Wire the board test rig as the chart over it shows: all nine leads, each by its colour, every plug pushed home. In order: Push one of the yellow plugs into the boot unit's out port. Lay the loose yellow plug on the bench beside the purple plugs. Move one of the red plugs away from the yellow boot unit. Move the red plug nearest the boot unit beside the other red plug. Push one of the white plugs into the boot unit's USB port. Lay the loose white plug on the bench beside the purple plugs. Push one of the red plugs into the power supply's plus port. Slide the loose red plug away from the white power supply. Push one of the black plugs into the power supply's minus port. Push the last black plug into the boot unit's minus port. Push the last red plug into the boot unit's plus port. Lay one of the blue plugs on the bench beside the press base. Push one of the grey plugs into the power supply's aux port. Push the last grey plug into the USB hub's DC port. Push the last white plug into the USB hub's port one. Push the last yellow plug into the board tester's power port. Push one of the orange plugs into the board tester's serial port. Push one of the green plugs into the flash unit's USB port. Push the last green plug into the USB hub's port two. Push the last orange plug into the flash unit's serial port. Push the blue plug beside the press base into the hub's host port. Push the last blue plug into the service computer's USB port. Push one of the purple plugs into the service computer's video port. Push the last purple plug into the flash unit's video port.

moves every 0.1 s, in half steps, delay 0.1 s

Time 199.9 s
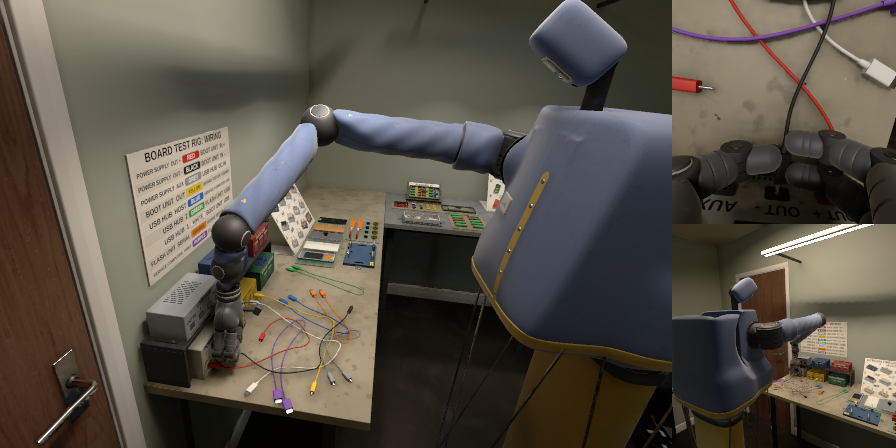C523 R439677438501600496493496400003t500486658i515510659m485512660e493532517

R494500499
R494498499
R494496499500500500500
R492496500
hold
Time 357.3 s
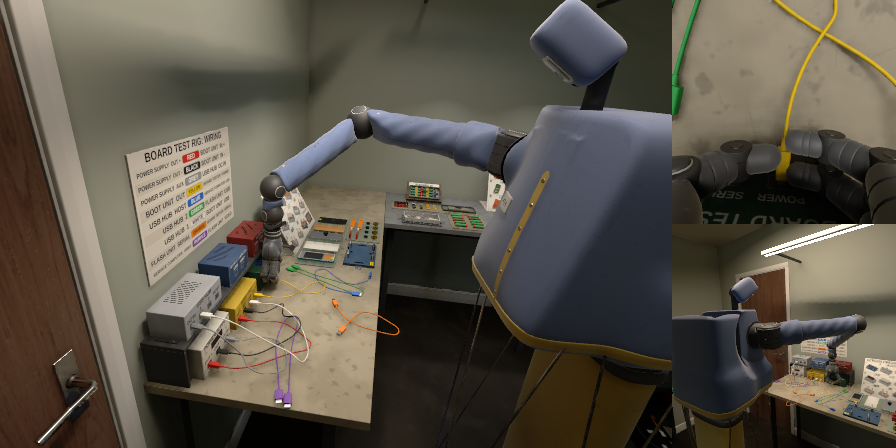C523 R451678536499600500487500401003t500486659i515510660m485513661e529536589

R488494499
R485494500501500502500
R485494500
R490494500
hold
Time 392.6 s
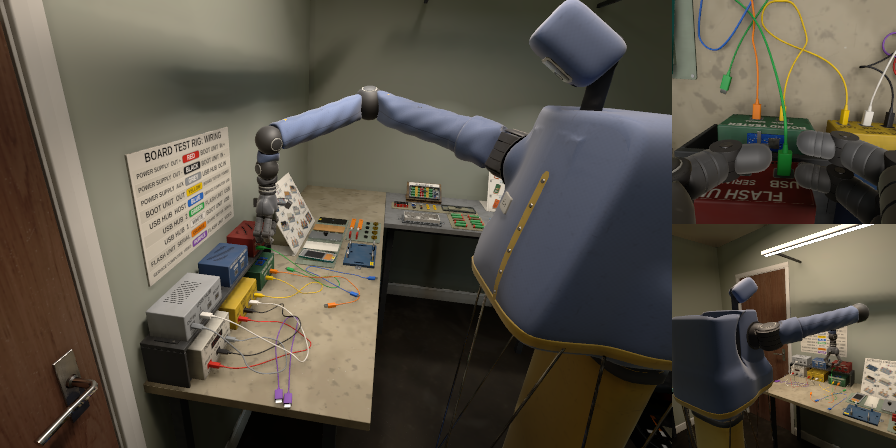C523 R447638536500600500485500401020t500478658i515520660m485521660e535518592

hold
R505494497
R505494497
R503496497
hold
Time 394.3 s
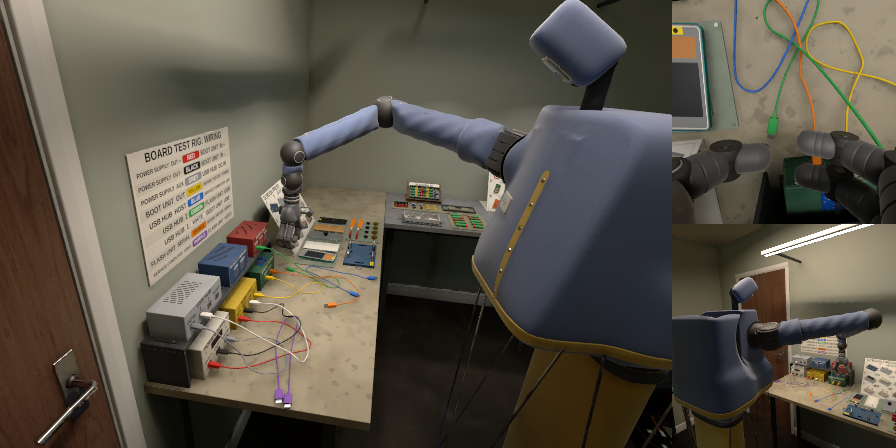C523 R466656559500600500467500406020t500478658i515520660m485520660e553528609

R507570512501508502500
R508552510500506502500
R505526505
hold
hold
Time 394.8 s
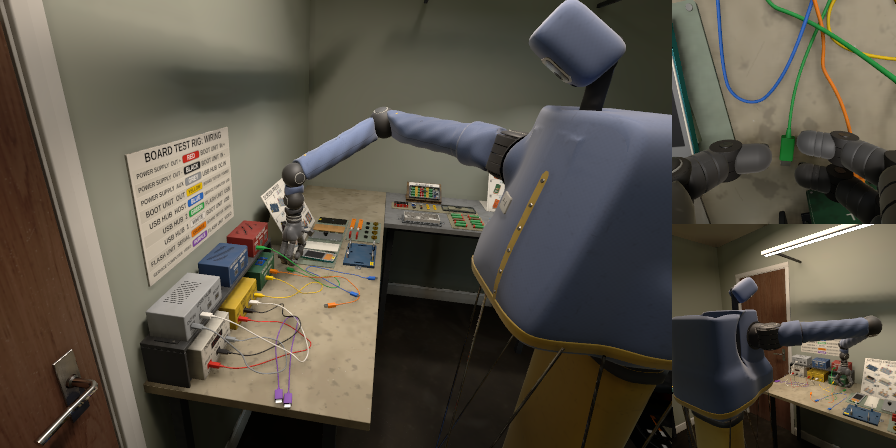C523 R467673563501600500460500408020t500478658i515520660m485520660e552537609

hold
hold
R500498498
R499498498
hold
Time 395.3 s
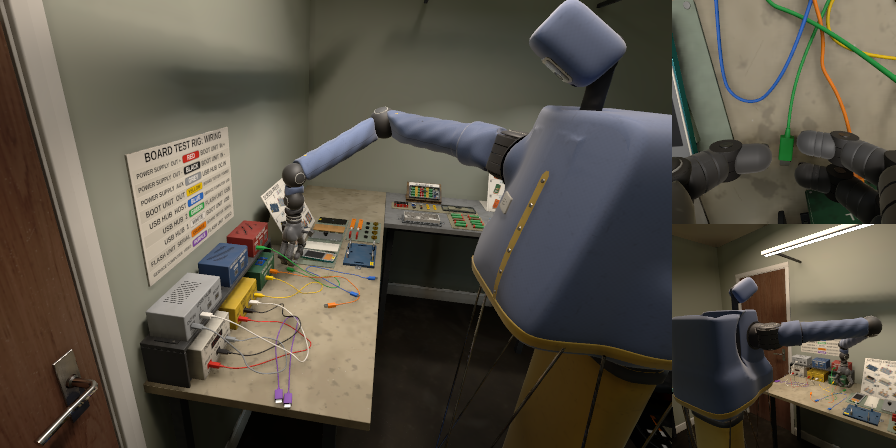C523 R467674563500600500460500408020t500478658i515520660m485520660e552537609

hold
hold
R501512496500504500500
R498526493500506500500
R499530496
R500524498
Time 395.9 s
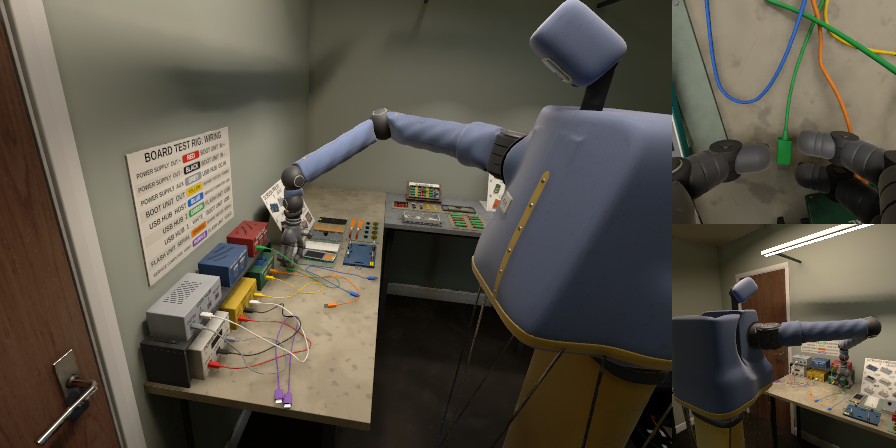C523 R467676562500600500458500409020t500478658i515520660m485520660e550539608

R502520499e493510496
R502516499
R502510499
R502508499
hold
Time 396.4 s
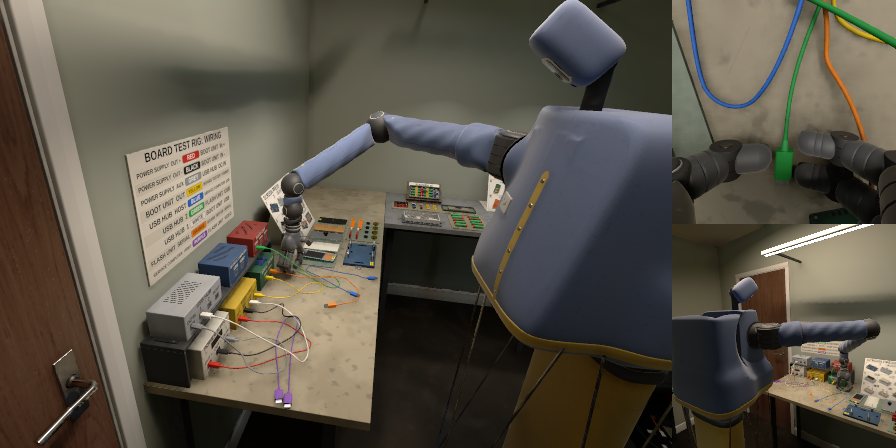C523 R466683562501600500458500409020t500478658i515520660m485520660e549542607

R501498496
hold
hold
Rt500504500i500496500m500496500
Rt500505500i500495500m500495500
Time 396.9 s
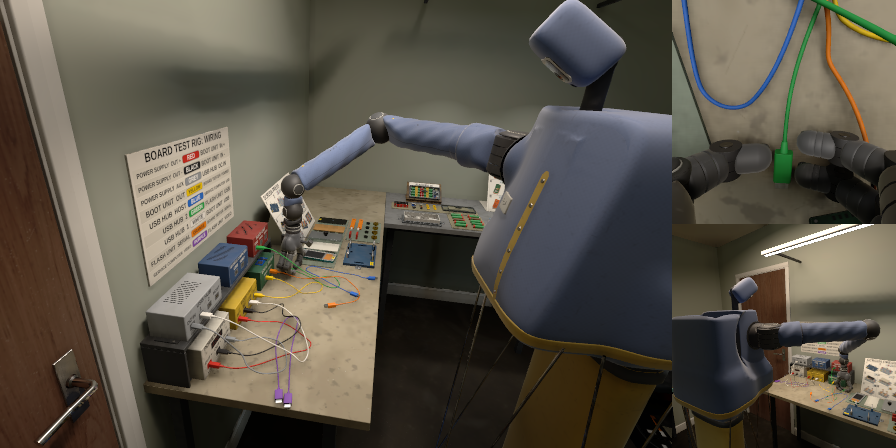C523 R466684562500600500458500409020t500478658i515520660m485520660e549542607

hold
Rt500503500i500495500m500495500
Rt500498500i500495500m500500501
Ri500495500m500501500
Ri500495500
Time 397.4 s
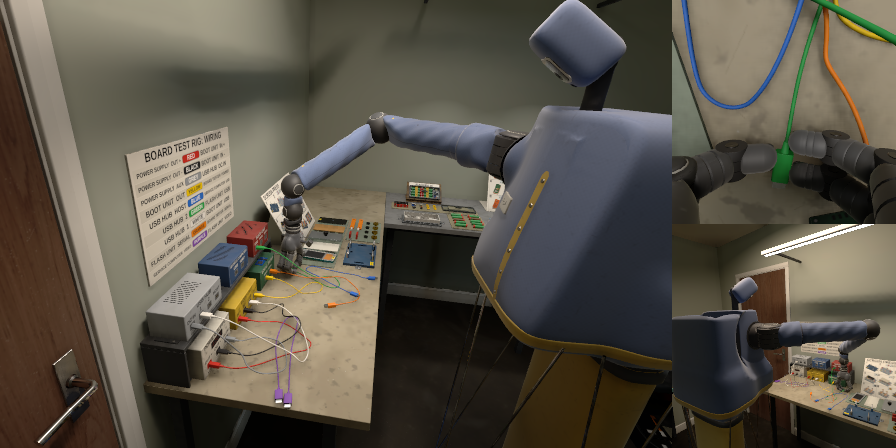C523 R466684562500600500458500409010t500482658i515512660m485516661e549542607

Ri500495500
Ri500495500
Rt500504499i500498499m500497499
hold
Rt500505499
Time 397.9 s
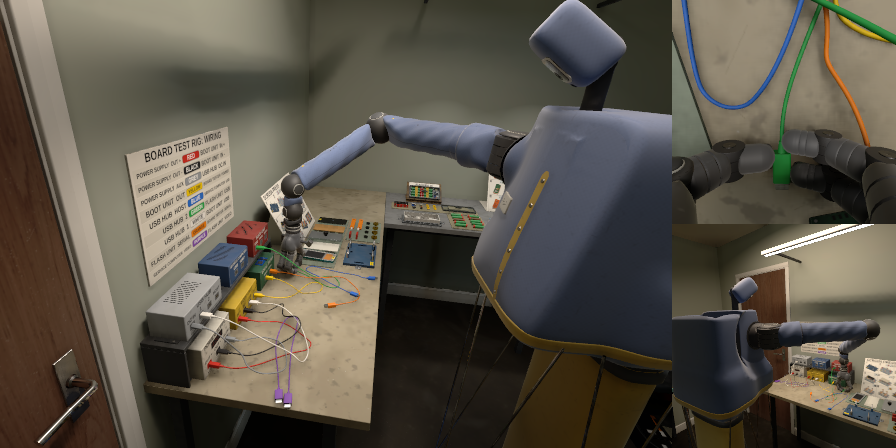C523 R466684562500600500458500409009t500481658i515508660m485516660e549542607

Ri500498499m500497499
R502488499
R502478499
R500472498m500497499
R500468498t500504498i500496498m500496499
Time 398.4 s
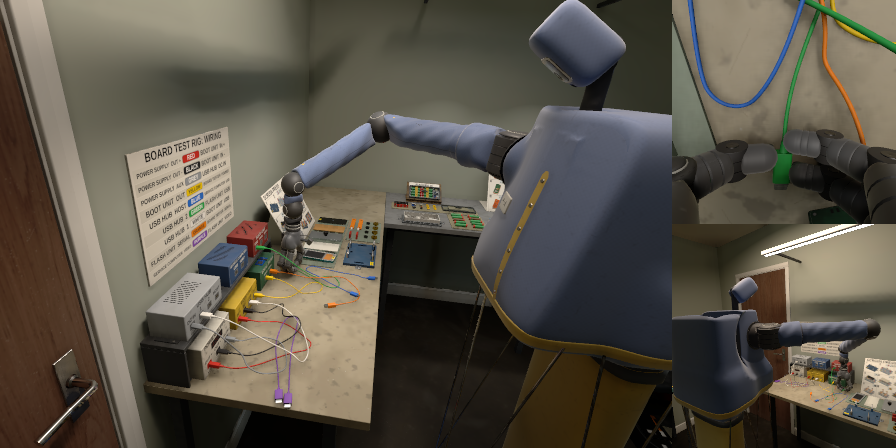C523 R466681562500600500458500409007t500483659i515509660m485515660e549541607

R502466499t500505498
R502470499
R502480499t500506498i500495498m500495498
Rt500506497i500494497
Rt500507496m500494497
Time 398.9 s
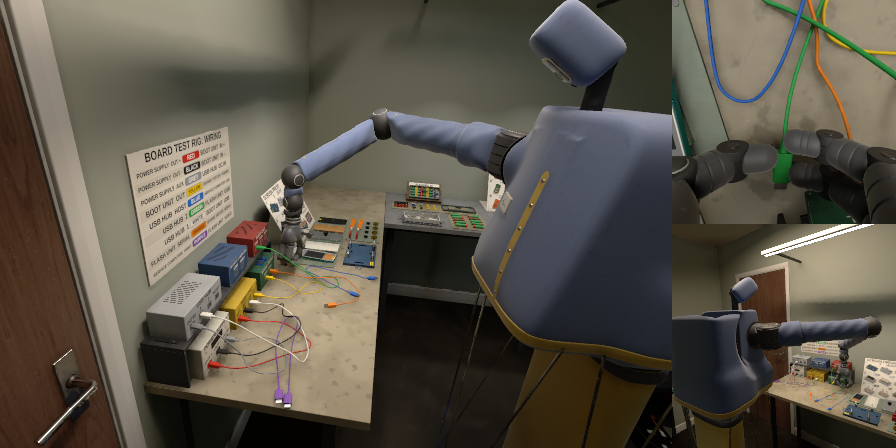C523 R466675562500600500458500409006t500483659i515509661m485515660e551539609

Ri500493496
R504494501t500508496m500493497
R515482520i500492496e516492510
R528470544500502500500t500509495e541486527
R537462559m500492497e555488535
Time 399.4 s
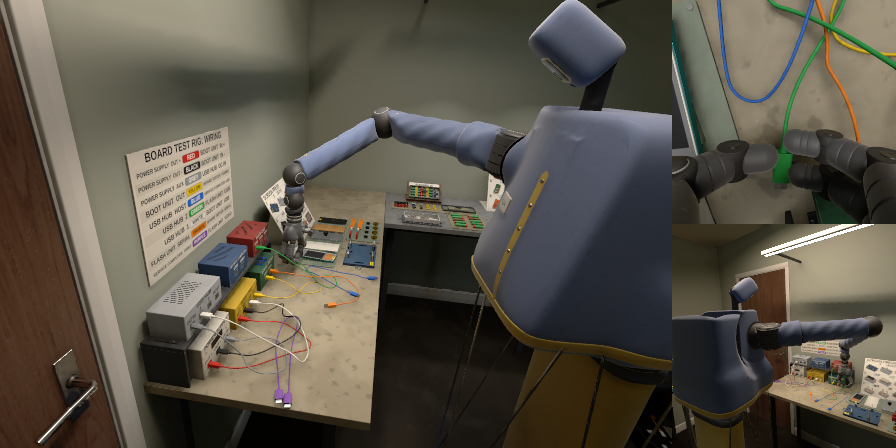C523 R468673566500600500457500410006t500483659i515508661m485514660e553537610

R541456568500504500500t500510494i500491495m500492496e563486536
R543452568m500491496
R540446564500504500500t500511494i500490495
R536434552502504500500
R531422539502504499500t500512493i500489494m500490495
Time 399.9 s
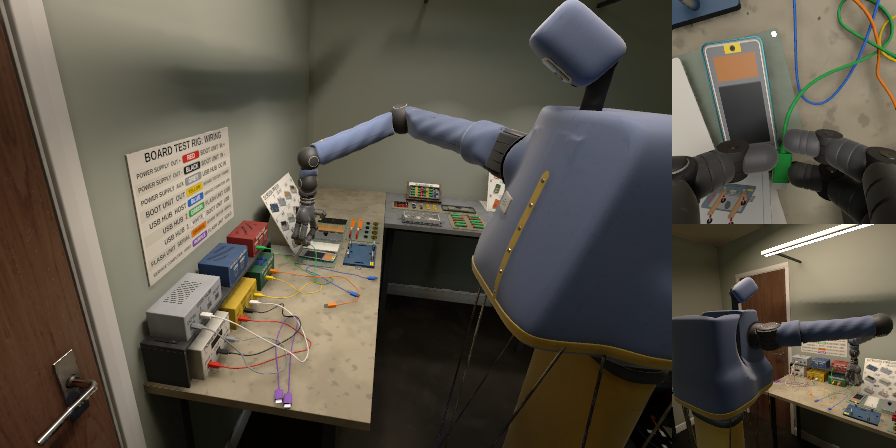C523 R479660584499600499454499411005t500483659i515508661m485514660e572533620

R524412518500504498500e536478513
R517408504500506498500t500513492i500489493m500489494e523470506
R514406493
R512404486500504498500t500514492i500488493
R509404482500506498500
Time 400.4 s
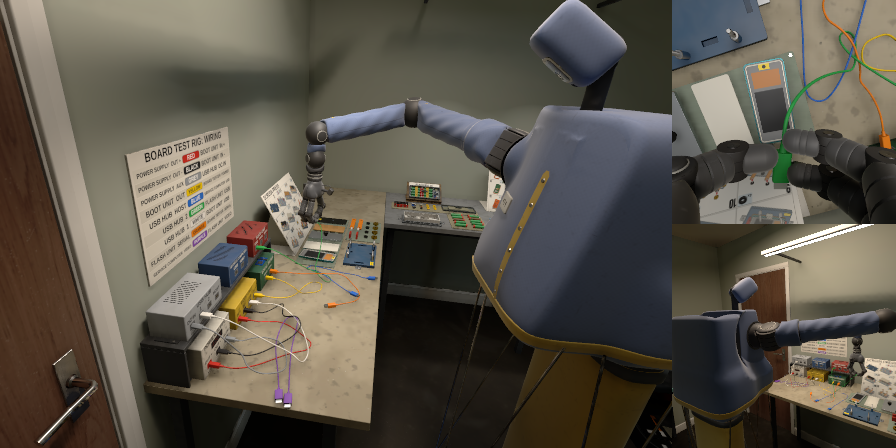C523 R484636588499600500451499413005t500483659i515508661m485514660e584527624

R506406477t500515491i500487492m500488494e494466492
R502412476500504498500e489448487
R501420473500504498500t500516490m500487493e491438485
R501420471500504498500e490432481
R499412471t500517490i500486491m500486493e491424477
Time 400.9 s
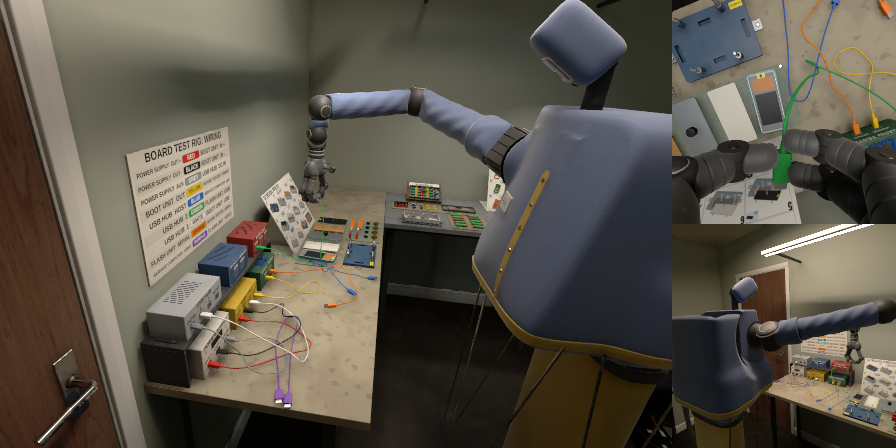C523 R485615583499600500447499415005t500484659i515508661m485514660e585516623

R500410469500504498500e492424475
R501414469t500518489i500485491m500485492e496430476
R502426474e497442479
R501440480t500519488i500484490e498456483
R499460487500502500500e497472487
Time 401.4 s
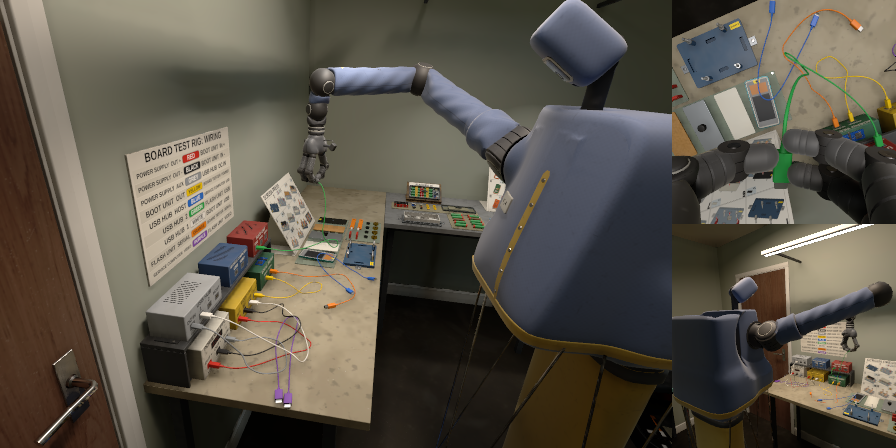C523 R485591575499600500445500416005t500484659i515508661m485514661e585496617

hold
hold
R503496497
hold
hold
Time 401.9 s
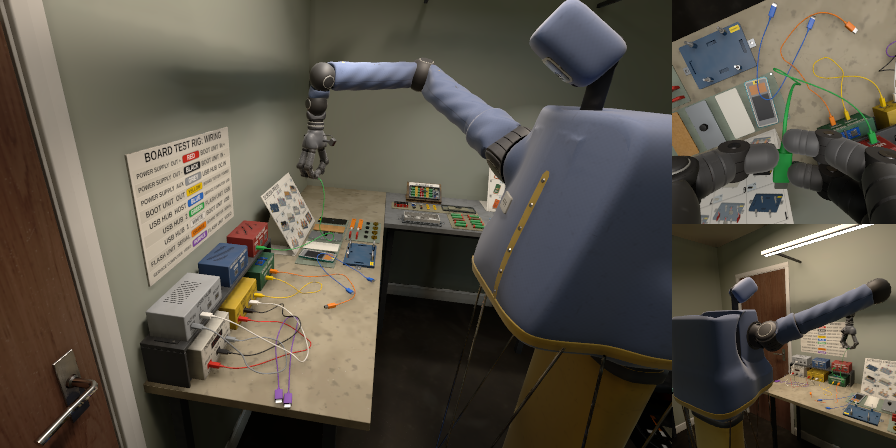C523 R485588574500600500444500417005t500484660i515508661m485514661e585492615

hold
hold
R503496497
hold
hold
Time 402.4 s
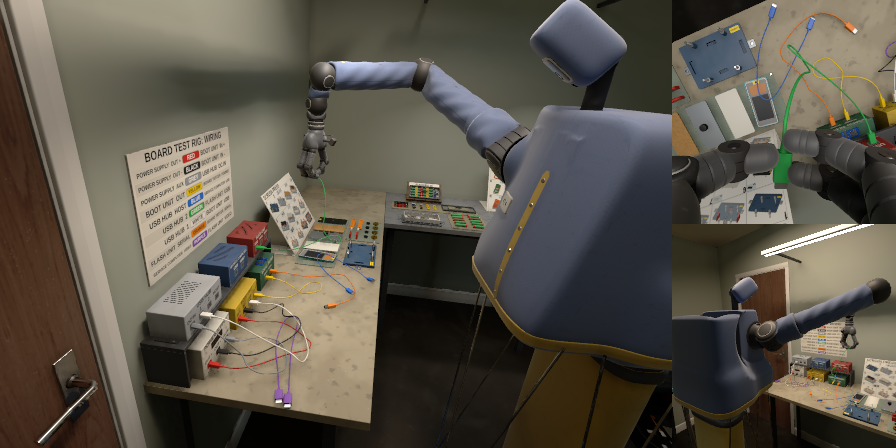C523 R485588574500600500444500417005t500484660i515508661m485514661e585492615

hold
hold
hold
R502506466500498500500
R501516430500496500500
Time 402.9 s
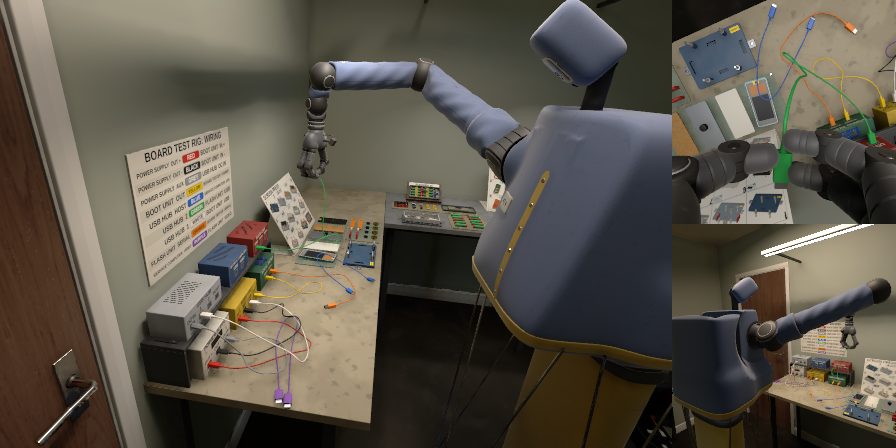C523 R485588573499600500444500417005t500484660i515508661m485514661e585492615

R501522407500496500500e463492482
R501524397498494501500e462490480
R503524391496492501500e458496479
R503524391496492501500e452500476
R503526391496490501500e449500473
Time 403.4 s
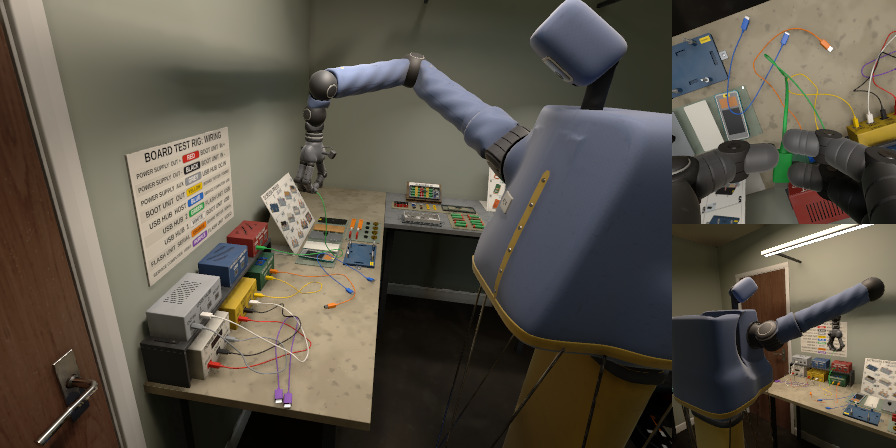C523 R485595547499600500449499414005t500484660i515508661m485514661e574488609

R501526389495490503500e446498468
R499530390495490503500e443500465
R494532393496490501500e436506461
R487536396496488501500e432510458
R485540397495488503500e431512454
